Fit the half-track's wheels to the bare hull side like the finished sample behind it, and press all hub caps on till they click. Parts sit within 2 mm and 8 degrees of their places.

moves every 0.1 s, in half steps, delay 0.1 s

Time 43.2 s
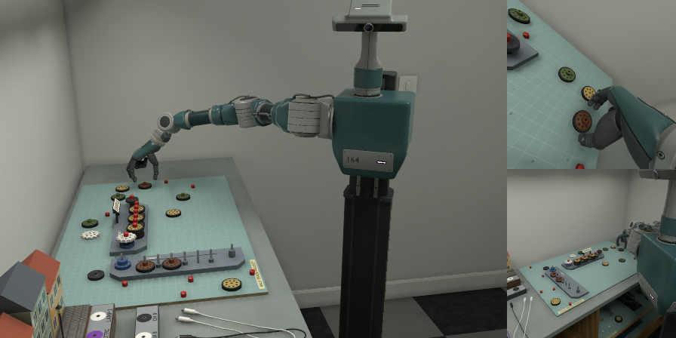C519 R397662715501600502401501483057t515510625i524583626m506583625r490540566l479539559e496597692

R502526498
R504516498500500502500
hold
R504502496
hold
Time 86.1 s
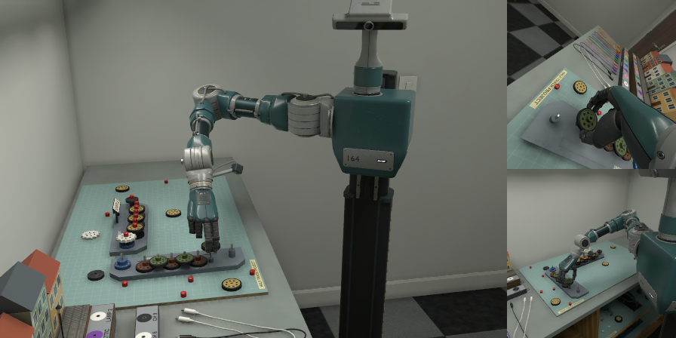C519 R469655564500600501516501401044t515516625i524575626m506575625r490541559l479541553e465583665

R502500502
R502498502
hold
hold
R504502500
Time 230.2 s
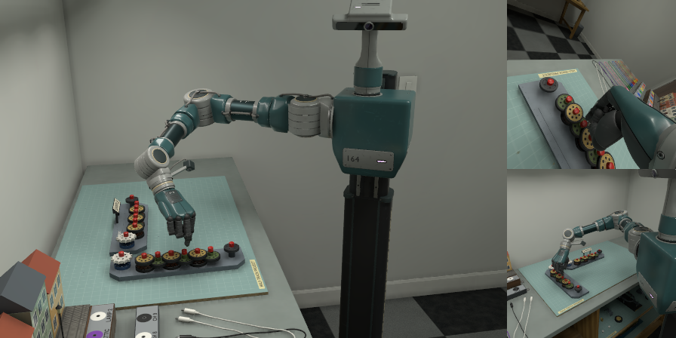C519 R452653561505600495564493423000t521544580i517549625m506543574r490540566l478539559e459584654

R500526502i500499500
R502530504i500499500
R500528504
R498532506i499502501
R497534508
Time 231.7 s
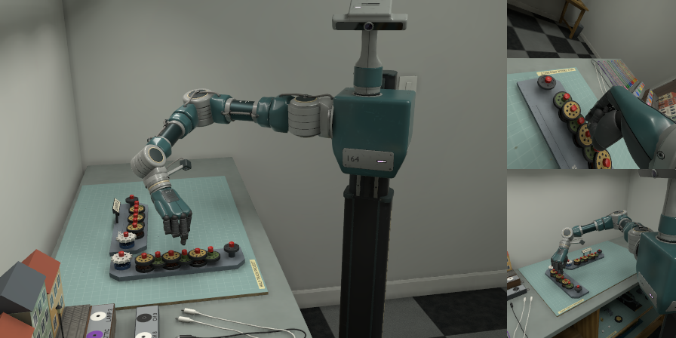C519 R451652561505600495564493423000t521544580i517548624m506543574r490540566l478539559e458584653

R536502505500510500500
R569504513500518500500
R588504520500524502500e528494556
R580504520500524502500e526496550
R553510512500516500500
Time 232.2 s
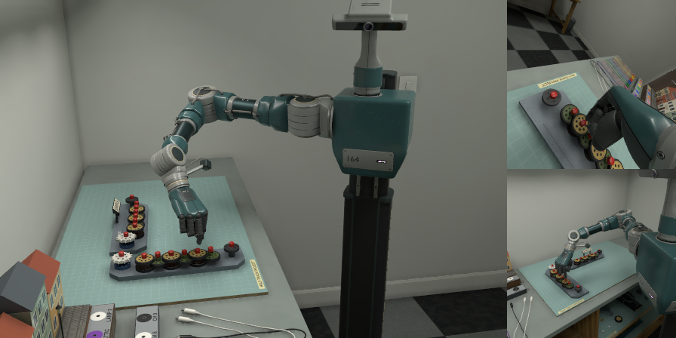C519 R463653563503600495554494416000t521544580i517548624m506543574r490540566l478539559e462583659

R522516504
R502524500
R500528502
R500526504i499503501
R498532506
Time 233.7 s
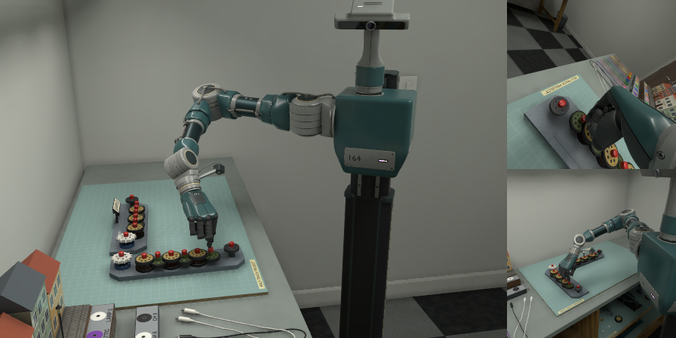C519 R468656564504600491549491413000t521544580i517548624m506543574r490540566l478539559e464583663

R500518502i499507502
R498500504i499504502
R486488499i499507502
R471480494i500499500
R455480487i500498500
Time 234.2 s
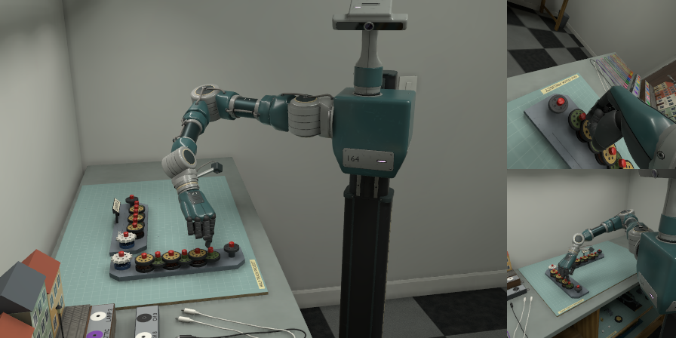C519 R466655565504600494549493413000t521544580i517551625m506543574r490540566l478539559e464583663

R441488486i500499500
R433496487i500498499
R433498487
R433498487i500502501
R437500487i500502501
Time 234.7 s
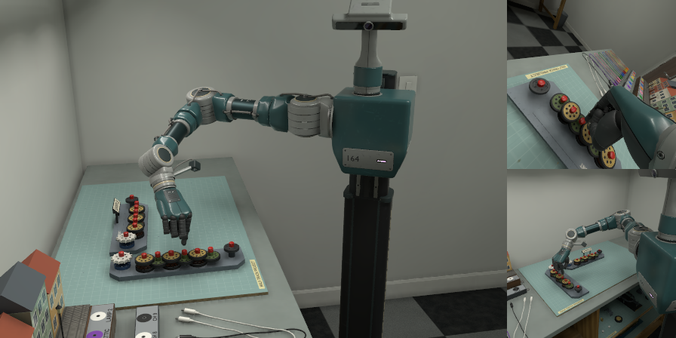C519 R450653561504600494550493413000t521544580i518546624m506543574r490540566l478539559e461584657

R457508491
R484516497
R500526502
R502528504
R502528506
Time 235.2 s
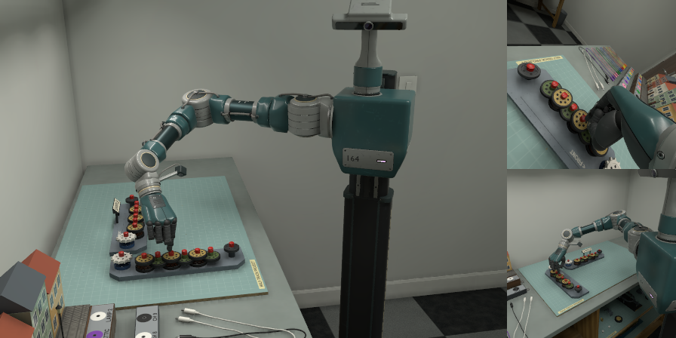C519 R442656559504600493549492413000t521544580i518547624m506543574r490540566l478539559e458584652

R501534508i499502501
R499534508
R499532508
R500518506
R500500504
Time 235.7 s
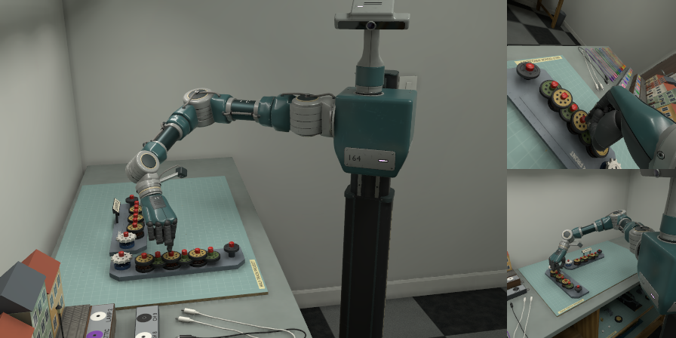C519 R443656559504600492549491413000t521544580i518546624m506543574r490540566l478539559e458584651

R498486502i499504501
R490476499
R471476494i499503501
R453488489i500502501
R463506491i500501500
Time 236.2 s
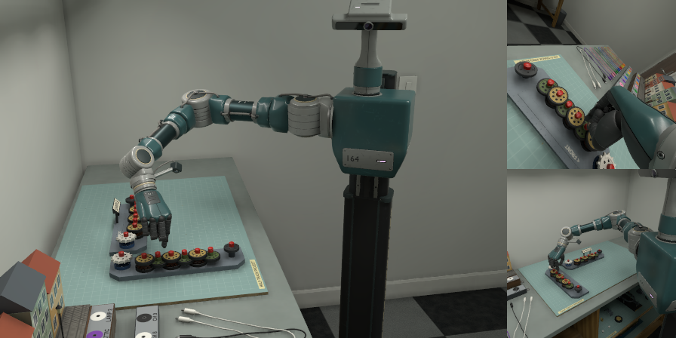C519 R438653559503600494549493413000t521544580i517548625m506543574r490540566l478539559e458584651

R484518497
R500526502
R502526504
R502528506i499503501
R501534508
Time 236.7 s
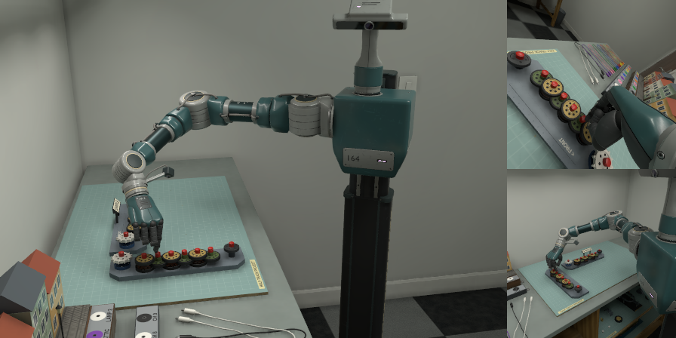C519 R434656558503600493549492413000t521544580i518546623m506543574r490540566l478539559e456585647

R499536508
R499532508
R501518508i499505502
R502500506
R498486502i499505502
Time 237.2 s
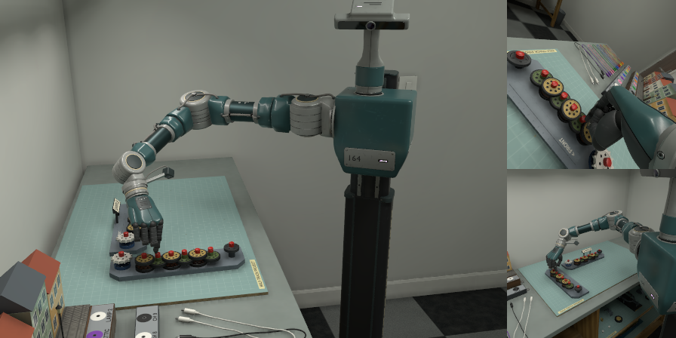C519 R434656558504600493549492413000t521544580i517547624m506543574r490540566l478539559e456585647

R490478499
R469478492i500499500
R455488491
R463502491
R486516497i500499500
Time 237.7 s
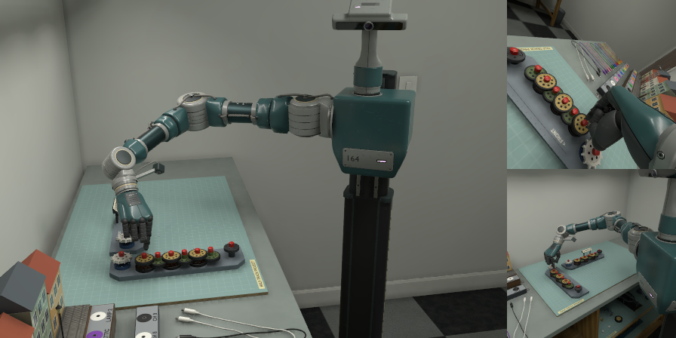C519 R427653557504600494549493413000t521544580i517549625m506543574r490540566l478539559e455585644

R500526502i500499500
R502528506
R500528506
R501532508
R501530508i500498499
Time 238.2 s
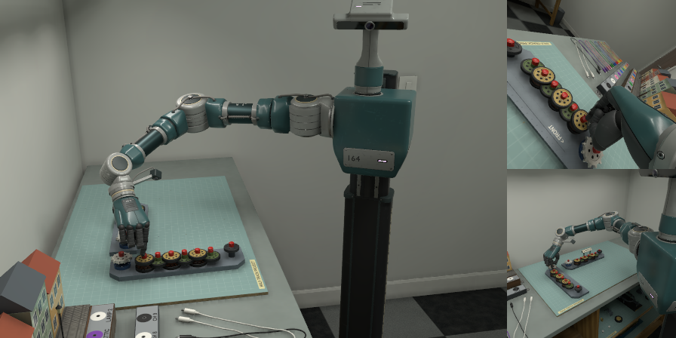C519 R426657556504600493549492413000t521544580i517549625m506543574r490540566l478539559e454586641

R501526510
R501512510i500497499
R503494508
R504478506i501495499
R504466504i501496499
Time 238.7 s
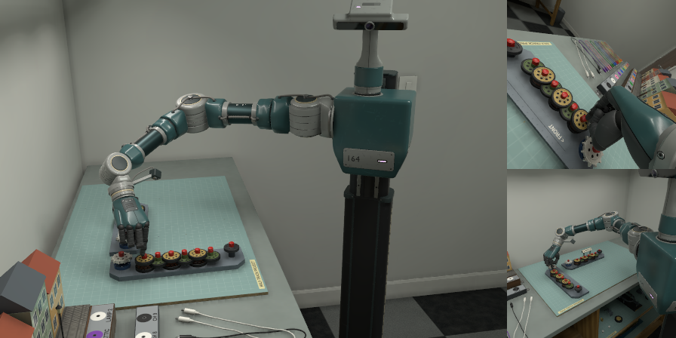C519 R426656556504600494550493413000t521544580i517550625m506543574r490540566l478539559e454586641

R506470502
Ri500502501
Ri499502501
hold
hold
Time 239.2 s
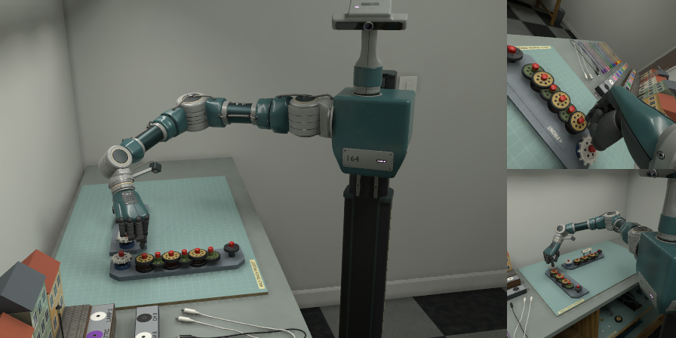C519 R426652557503600494549493413000t521544580i517547624m506543574r490540566l478539559e455585643

R475502508500510500500
R445504514500520500500
R425504518500526500500
R429504515500524500500
R455508511
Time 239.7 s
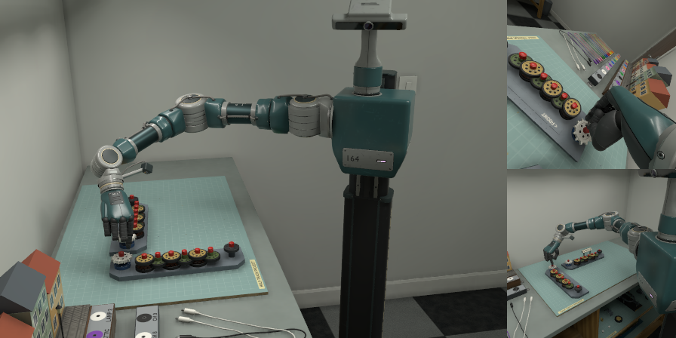C519 R415653559503600494538493408000t521544580i517548625m506543574r490540566l478539559e454586641

R484514505500506502500
R500522504
R502526504
R502528504i500499500
R500534506
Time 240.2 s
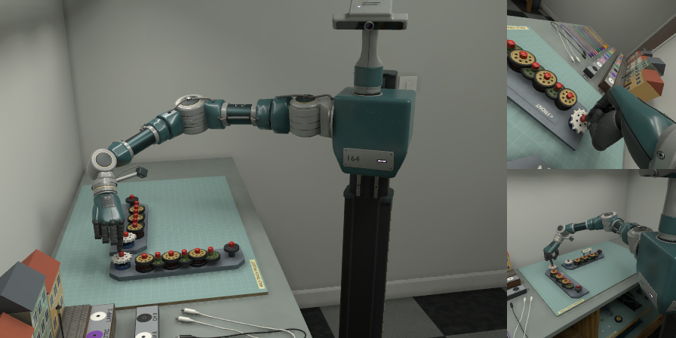C519 R411656559502600493533492406000t521544580i517546624m506543574r490540566l478539559e454586639

R501536508i500502501
R501532508i500502501
R503516508
R502500504i499503501
R504484502i499503501
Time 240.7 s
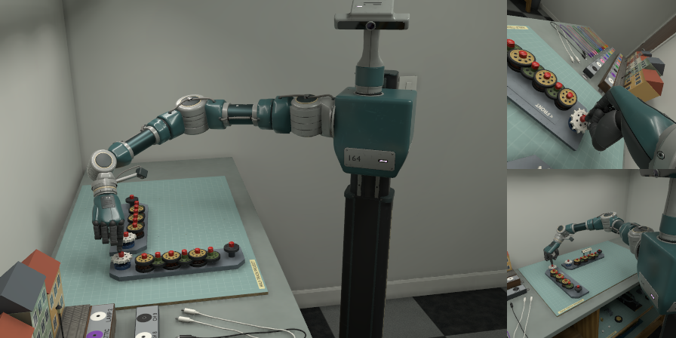C519 R410656560502600492533492406000t521544580i518547624m506543574r490540566l478539559e453587638

R504472500
R506470500i500501500
Ri500499500
hold
hold
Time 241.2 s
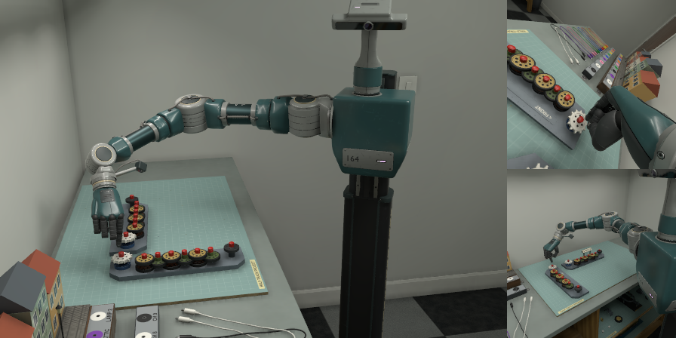C519 R410652560502600494534494406000t521544580i517548625m506543574r490540566l478539559e454586640

R504470502502500502500
R504438500506500502500
R504410500508500503500
R504408500508500503500
R504420500508500503500
R502440500506500502500
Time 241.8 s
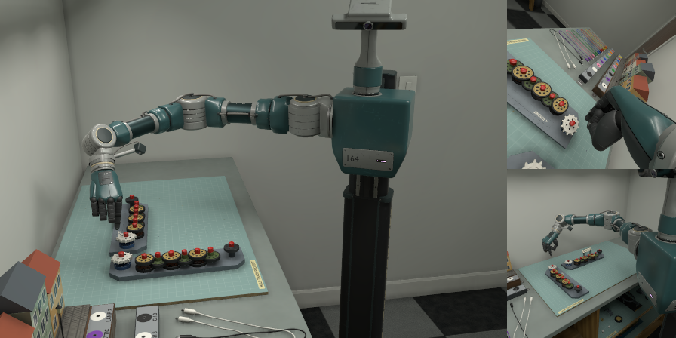C519 R410638559500600498534499406000t521544580i517548625m506543574r490540566l478539559e454584642

R502468500
hold
R504498502
hold
hold
hold
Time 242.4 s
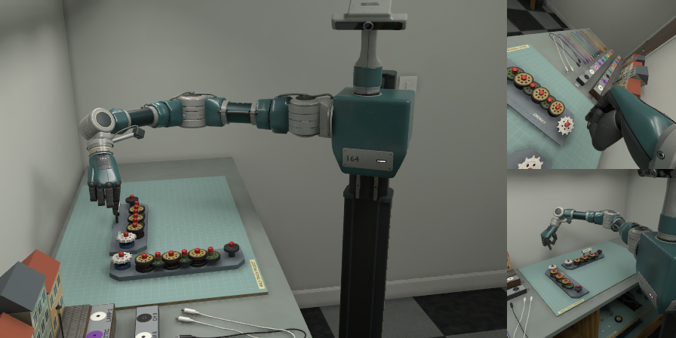C519 R410630559499600501533501406000t521544580i517548625m506543574r490540566l478539559e454584641

hold
R504498502
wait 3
Rt500501502i500503501m500500501
Rt499498518i499517504m500501512r500499505l500499501
Rt496481538i500534504m499512533r499502526l501497514
Rt495458540i502543501m498541546r497529551l499510539
Rt495449522i504537496m499554536r497557548l495544546
